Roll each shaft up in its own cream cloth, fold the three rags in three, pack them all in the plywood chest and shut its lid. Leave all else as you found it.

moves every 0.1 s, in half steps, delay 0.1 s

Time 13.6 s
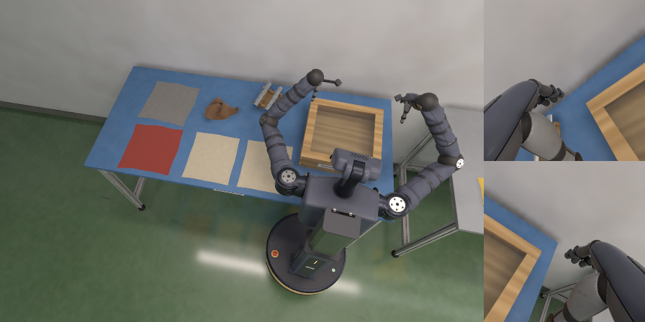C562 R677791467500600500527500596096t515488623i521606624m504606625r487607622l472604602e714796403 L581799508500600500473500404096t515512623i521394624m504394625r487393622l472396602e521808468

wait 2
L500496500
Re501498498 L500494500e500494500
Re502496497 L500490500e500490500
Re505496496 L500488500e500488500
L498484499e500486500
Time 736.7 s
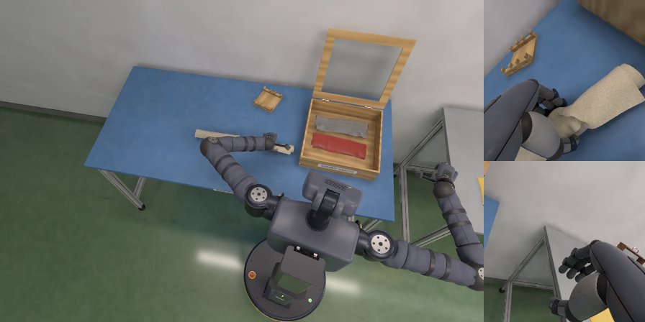C562 R706816397520594528555466576038t515520624i521574625m503573625r487574622l472576609e687778284 L528869468499600500476500403031t516477625i521431626m504432625r487434623l472435609e455785418

Lr500505498
hold
Li499512497
hold
hold
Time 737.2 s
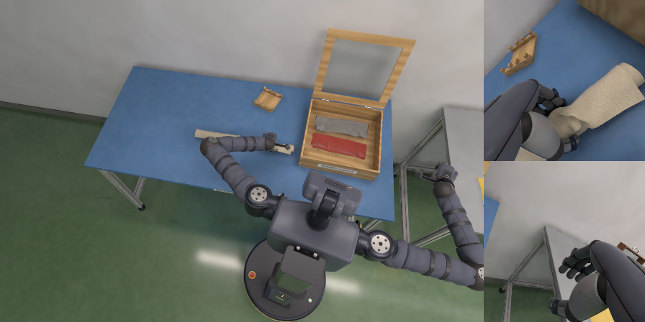C562 R706816397520594528555466576038t515520624i521574625m503573625r487574622l472576609e687778284 L528869468499600500476500403030t516477624i521431625m504433625r487434622l472436609e455785418

Lr501504499
hold
hold
L500498500
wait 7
L500496500
hold
hold
hold
hold
hold
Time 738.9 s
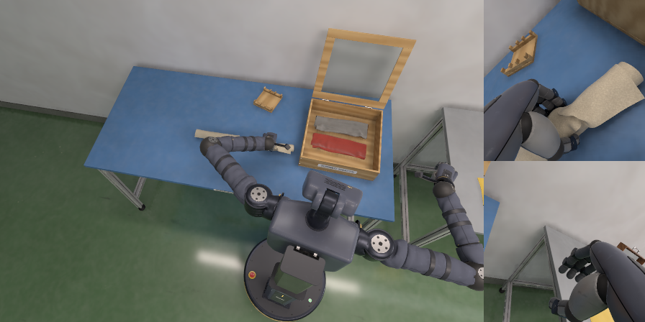C562 R706816397520594528555466576038t515520624i521574625m503573625r487574622l472576609e687778284 L528869468499600500476500403030t517477624i521431626m503433625r487434622l472436609e455785418

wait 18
Lt500478494
hold
hold
hold
L500490500
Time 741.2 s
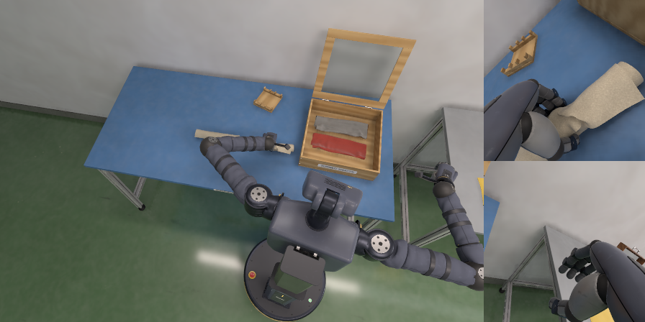C562 R706816397520594528555466576038t515520624i521574625m503573625r487574622l472576609e687778284 L528869468499600500476500403030t517477624i521431626m503433625r487435622l472436609e455785418

L500484500
L500482500
L500482497
L500480497
L500478500
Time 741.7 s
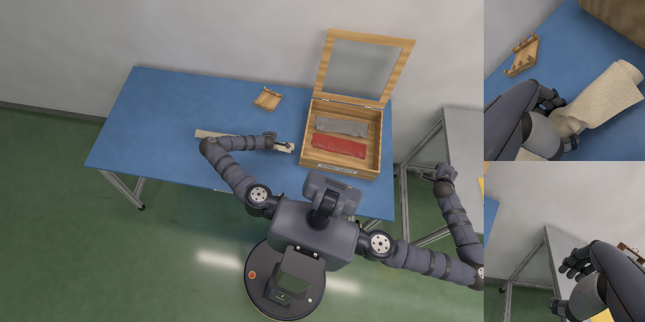C562 R706816397520594528555466576038t515520624i521574625m503573625r487574622l472576609e687778284 L528865468499600500476500403030t517477624i521431626m503433625r487435622l472436609e453783417

hold
hold
L501498498500500500500
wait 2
L498496499
hold
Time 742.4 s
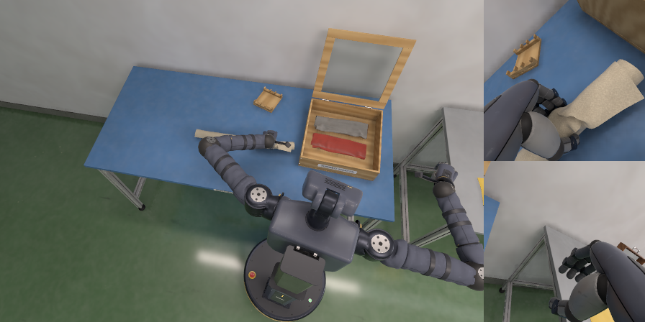C562 R706816397520594528555466576038t515520624i521574625m503573625r487574622l472576609e687778284 L528864468500600500476500403030t517477624i521431626m503433625r487435622l472436609e453783417

hold
hold
hold
hold
hold
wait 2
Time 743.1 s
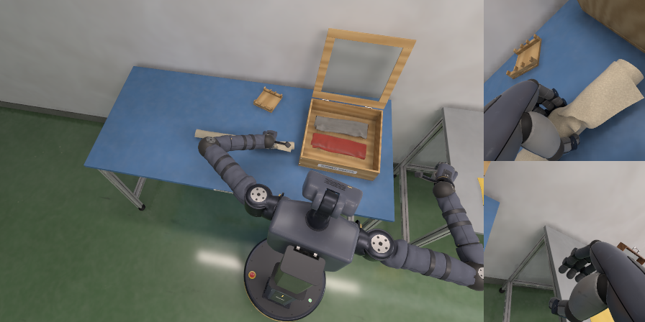C562 R706816397520594528555466576038t515520624i521574625m503573625r487574622l472576609e687778284 L528864468500600500476500403030t517477624i521431626m503433625r487435622l472436609e453783417

hold
hold
hold
hold
hold
hold
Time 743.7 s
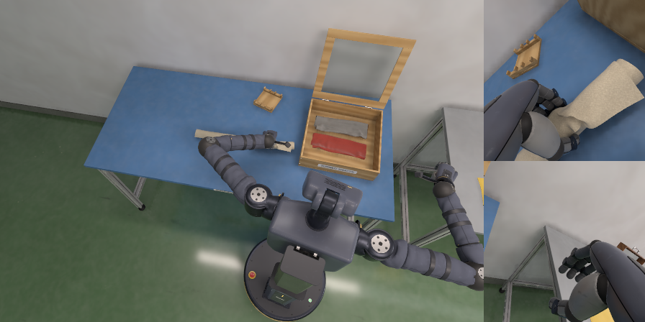C562 R706816397520594528555466576038t515520624i521574625m503573625r487574622l472576609e687778284 L528864468500600500476500403030t517477624i521431626m503433625r487435622l472436609e453783417

hold
hold
hold
hold
hold
